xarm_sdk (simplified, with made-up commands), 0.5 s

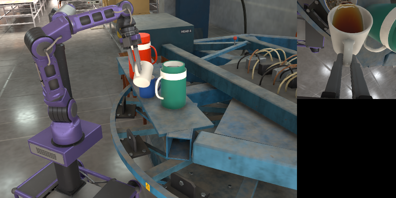R 326 165 174, 26 -10 -96, 96 13 25, 14. Camera 926 -797 573, -45 78 -43, 88 48 -3
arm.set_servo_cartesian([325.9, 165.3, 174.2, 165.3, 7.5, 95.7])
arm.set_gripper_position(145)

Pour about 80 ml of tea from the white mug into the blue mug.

arm.set_servo_cartesian([324.2, 169.3, 179.3, 164.2, 11.6, 95.5])
arm.set_gripper_position(0)
